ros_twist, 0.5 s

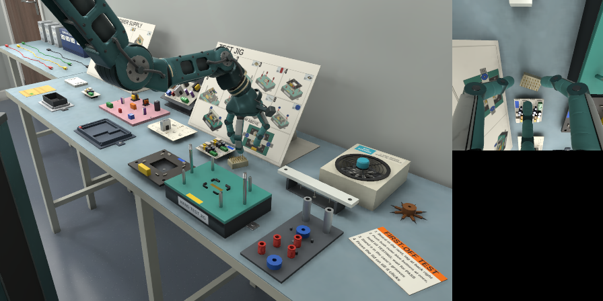R 436 343 73, 0 0 -100, -96 -27 0, 53, tips 0 -36 152, 30 17 152, -30 17 152. Base. Camera 427 -644 567, -4 88 -46, 100 4 -1

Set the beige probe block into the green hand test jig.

twist: {linear: {x: -0.021, y: 0.006, z: -0.080}, angular: {x: 0.00, y: 0.00, z: -0.02}}
gripper: {position: 0.053}
thumb: {thumb_x: 0.000, thumb_y: 0.000, thumb_z: 0.000}
index: {index_x: 0.000, index_y: 0.000, index_z: 0.000}
middle: {middle_x: 0.000, middle_y: 0.000, middle_z: 0.000}
cmd_vel: {linear: {x: 0.000, y: 0.000}, angular: {z: 0.000}}
